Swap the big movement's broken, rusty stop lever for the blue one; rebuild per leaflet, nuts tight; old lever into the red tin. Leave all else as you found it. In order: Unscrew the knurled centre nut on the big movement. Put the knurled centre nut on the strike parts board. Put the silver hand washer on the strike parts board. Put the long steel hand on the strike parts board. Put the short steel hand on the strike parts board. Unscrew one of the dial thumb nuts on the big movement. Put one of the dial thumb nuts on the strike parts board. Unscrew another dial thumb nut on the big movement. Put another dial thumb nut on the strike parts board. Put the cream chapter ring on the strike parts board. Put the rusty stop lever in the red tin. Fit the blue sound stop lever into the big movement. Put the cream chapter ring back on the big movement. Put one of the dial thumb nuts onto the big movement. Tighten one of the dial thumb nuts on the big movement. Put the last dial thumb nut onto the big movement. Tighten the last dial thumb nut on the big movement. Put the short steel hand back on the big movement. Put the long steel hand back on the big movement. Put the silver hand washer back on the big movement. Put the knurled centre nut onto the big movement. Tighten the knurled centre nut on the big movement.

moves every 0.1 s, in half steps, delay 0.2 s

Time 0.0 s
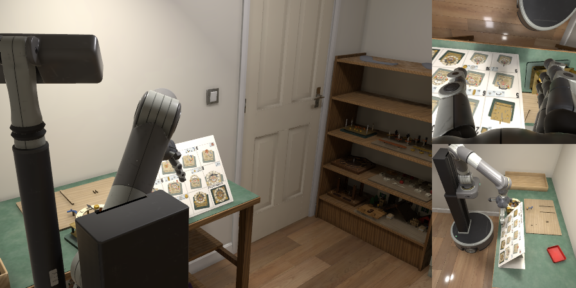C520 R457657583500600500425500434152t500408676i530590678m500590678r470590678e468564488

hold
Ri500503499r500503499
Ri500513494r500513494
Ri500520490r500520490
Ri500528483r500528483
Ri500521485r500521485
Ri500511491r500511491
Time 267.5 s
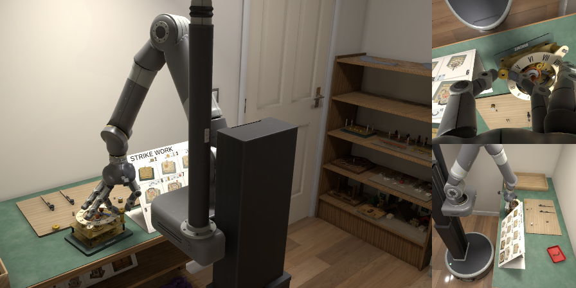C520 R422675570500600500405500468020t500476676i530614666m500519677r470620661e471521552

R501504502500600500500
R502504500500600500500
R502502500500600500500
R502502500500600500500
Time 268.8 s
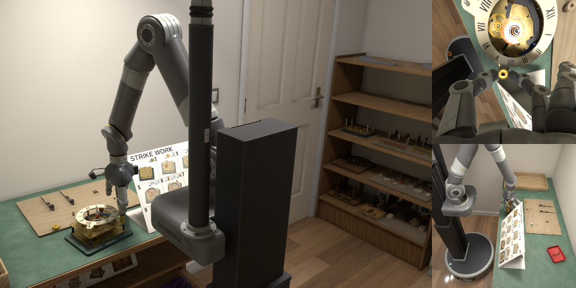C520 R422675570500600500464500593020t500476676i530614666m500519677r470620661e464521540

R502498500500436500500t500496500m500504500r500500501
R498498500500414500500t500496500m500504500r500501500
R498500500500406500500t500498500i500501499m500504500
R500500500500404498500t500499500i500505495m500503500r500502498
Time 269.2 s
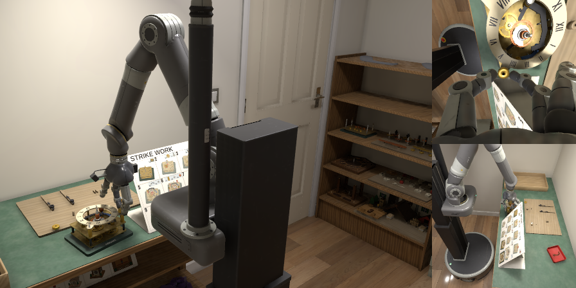C520 R422674570500600500438500578026t500473676i530614666m500522678r470621660e465520542

R500500498500404498500t500499500i500508493r500503497
R500500498500406500500i500510491m500502500r500504497
R500500500500406500500i500509493
R500500500498406500500i500508494
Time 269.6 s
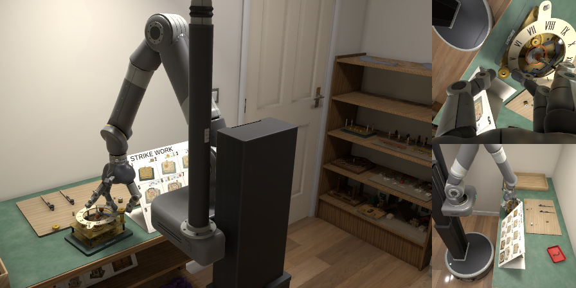C520 R422674570500600500401500515032t500471676i530614666m500526678r470622660e468521547

R500500498498406500500i500507494r500501499
R500500498500404500500
R502500500500404500500
R502500500500406500500i500501499
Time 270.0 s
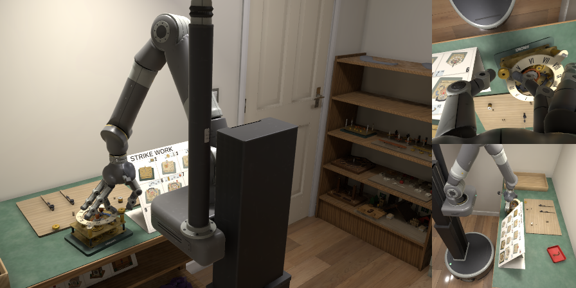C520 R422674569500600500417500445034t500470676i530622659m500528678r470623659e472521553

R502500500500406500500
R502500499500406500500
R500500500500406500500
R500502500500404500500
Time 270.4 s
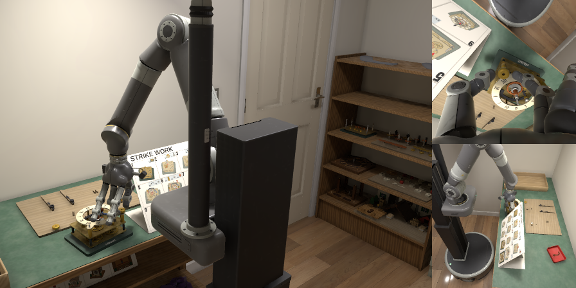C520 R422674570500600500476500403034t500470676i530624657m500528678r470623658e476523558

R502504500500404500500
R502504500500412500500
R500502500500448500500
R500500500500484500500
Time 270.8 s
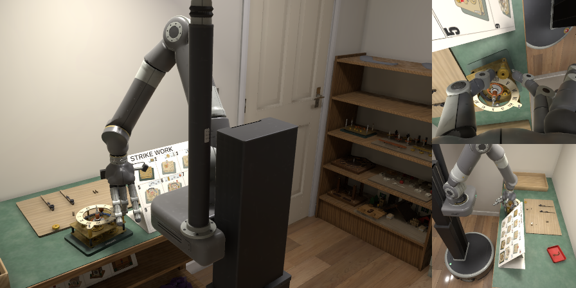C520 R423675569500600500548500412034t500470676i530625657m500528678r470623658e479525564

R500500500
hold
Rt500504500m500496500
Rt500505500
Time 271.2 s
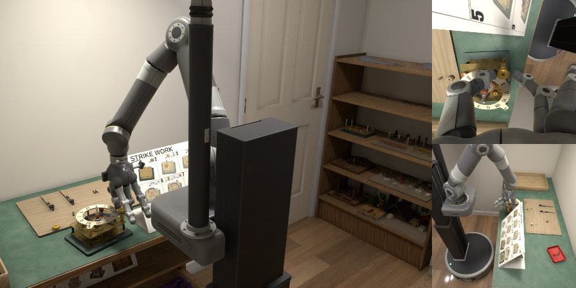C520 R423675570500600500568500426034t500470676i530625657m500528678r470623658e480525566

Rt500505500m500496500
Rt500505500m500496500
Rt500500499m500496500
Rt500499499m500496500
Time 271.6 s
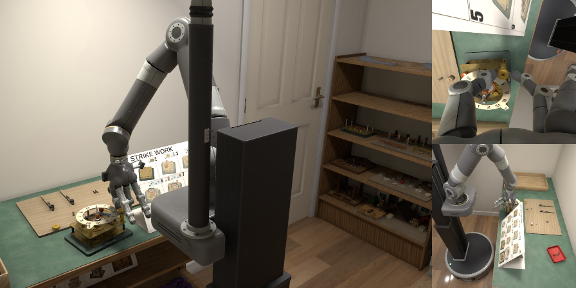C520 R423675570500600500567500426026t500474676i530625657m500524678r470623658e480525566

Rm500496500
Rm500495500
Rt500502499i500499500m500498499r500501499
Rt500506499i500496503m500494498r500499501
Rt500508498i500493506m500491496r500494505
Ri500492506r500491507
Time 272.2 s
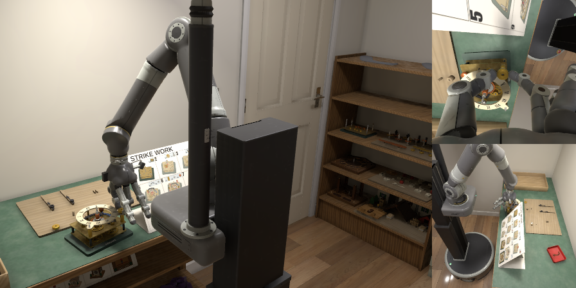C520 R423675569500600500567500426023t500473675i530624657m500519678r470623658e480525566

Ri500492506m500491497r500491507
Ri500492506r500492506
Ri500492505m500491497r500492505
Ri500505497r500502498
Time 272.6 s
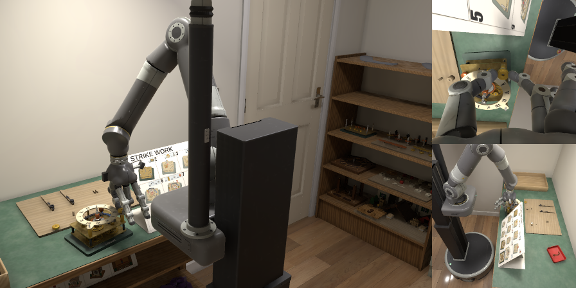C520 R423675570500600500567500426021t500475675i530615664m500519678r470615665e480525566

Ri500505497
Ri500505497r500505497
Ri500503498r500505497
Ri500502498r500505496
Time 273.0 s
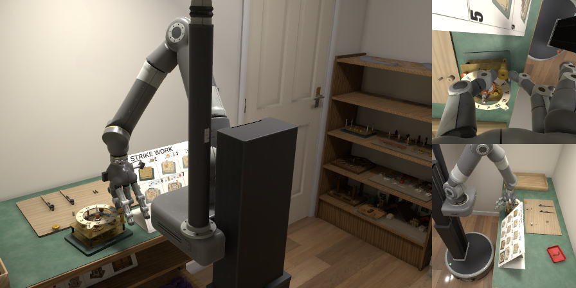C520 R423675570500600500567500426021t500475675i530616664m500519678r470613666e480525566

Ri500502499r500502498
Rr500502499
hold
hold
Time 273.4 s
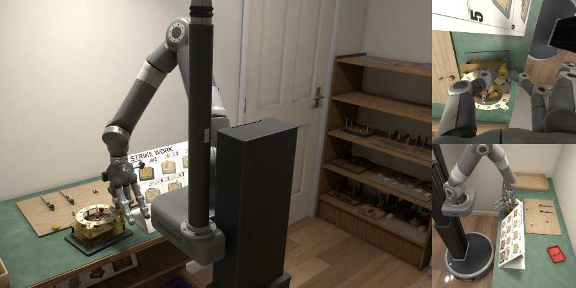C520 R423675570500600500567500426021t500475675i530617664m500519678r470616665e480525566

hold
R500500500500542500500
R498500500500586500500
R498500500500602500500
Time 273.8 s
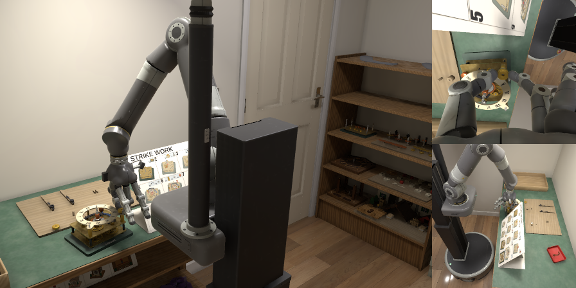C520 R423675570500600500567500426021t500475675i530619662m500519678r470619662e480525566

R498500500500602500500
R498500500500600500500
R498500501500600500500
R500500502500600500500
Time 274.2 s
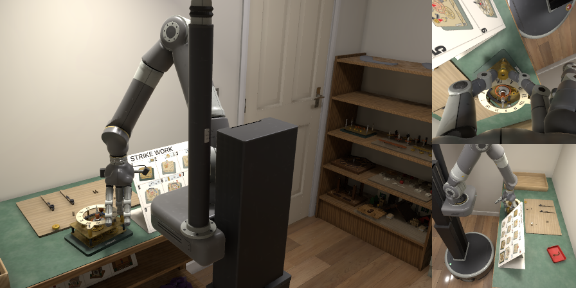C520 R422675569500600500502500400021t500475675i530619662m500519678r470619662e476524560

R500500502500600500500
R500500502500600500500
R500500502500600500500
R500500502500600500500
